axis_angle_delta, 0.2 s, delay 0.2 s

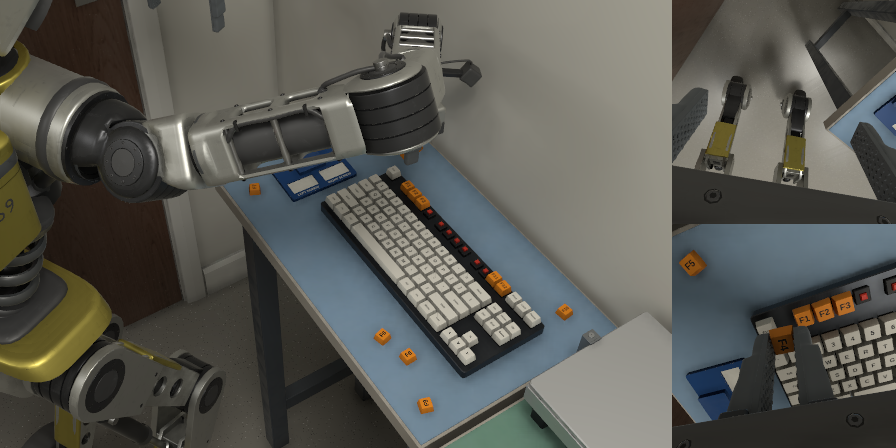R 412 -386 86, 1 0 -100, -57 -82 -1, 16. L 404 -3 206, 0 0 -100, 0 -100 0, 110. Base. Camera -493 -780 1025, 58 33 -75, 50 -87 0

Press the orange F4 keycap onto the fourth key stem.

right position: -3.2 -4.5 -0.9; rotation: 0.00 0.00 1.00 49.9; gripper: 0.6
left position: 0.0 0.0 0.0
